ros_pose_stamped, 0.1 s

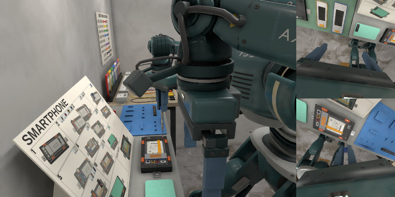R 325 -97 968, 0 0 -100, 59 -81 0, 13. L 300 315 1051, 0 0 -100, 0 -100 0, 110. Base. Camera 368 562 1248, 1 -94 -35, -100 1 -5
right_pose: {position: {x: 0.3249, y: -0.0971, z: 0.9677}, orientation: {x: 0.951, y: 0.310, z: 0.002, w: 0.001}}
right_gripper: {position: 0.0127}
left_pose: {position: {x: 0.3001, y: 0.3153, z: 1.0511}, orientation: {x: 1.000, y: 0.000, z: 0.000, w: 0.000}}
left_gripper: {position: 0.1100}
base: {forward: 0.0000, left: 0.0000, turn_left: 0.000}

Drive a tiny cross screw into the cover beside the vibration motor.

right_pose: {position: {x: 0.3242, y: -0.0977, z: 0.9627}, orientation: {x: 0.997, y: 0.071, z: -0.004, w: -0.002}}
right_gripper: {position: 0.0002}
left_pose: {position: {x: 0.3006, y: 0.3152, z: 1.0510}, orientation: {x: 1.000, y: 0.000, z: 0.000, w: 0.000}}
